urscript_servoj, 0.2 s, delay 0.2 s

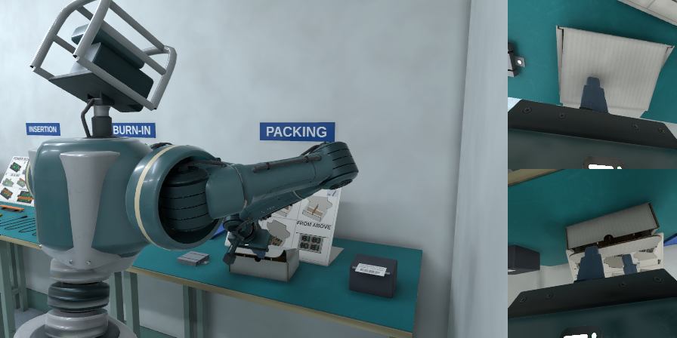R joints 100 27 -125 125 -151 67 109, 461 -67 100, 70 14 -70, -21 98 -1, 0. L joints 93 9 -105 66 -81 77 68, 545 26 104, 1 -2 -100, 22 -98 2, 0. Torso joints 435. Base. Camera -351 -694 493, 77 62 -14, 63 -78 -1
servoj([1.7404, 0.4776, -2.1750, 2.1789, -2.6385, 1.1704, 1.9014]) # right
rq_move(255) # right
servoj([1.6200, 0.1645, -1.8291, 1.1484, -1.4146, 1.3410, 1.1816]) # left
rq_move(255) # left
set_torso([0.435])
set_base([0.000, 0.000, 0.0000])

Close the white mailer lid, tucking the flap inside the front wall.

servoj([1.7145, 0.4670, -2.1775, 2.1370, -2.6547, 1.1497, 1.8970]) # right
servoj([1.6175, 0.1672, -1.8311, 1.1566, -1.4173, 1.3366, 1.1870]) # left
rq_move(252) # left
